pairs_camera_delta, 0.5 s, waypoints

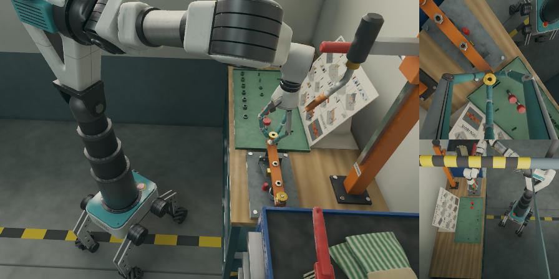R 219 -12 949, -7 70 71, -30 -70 65, 25, tips 0 -17 198, 16 10 198, -17 10 198. Base. Camera 1583, 2 -69 -72

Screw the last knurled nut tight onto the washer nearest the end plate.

position x=-1 y=+8 z=+7 rotation rx=+0.0 ry=-0.1 rz=+0.1 grip=-3 thumb thumb_x=+0 thumb_y=+26 thumb_z=-10 index index_x=-35 index_y=-21 index_z=-18 middle middle_x=+35 middle_y=-21 middle_z=-17 | base forward=+0 left=+0 turn_left=+0.0
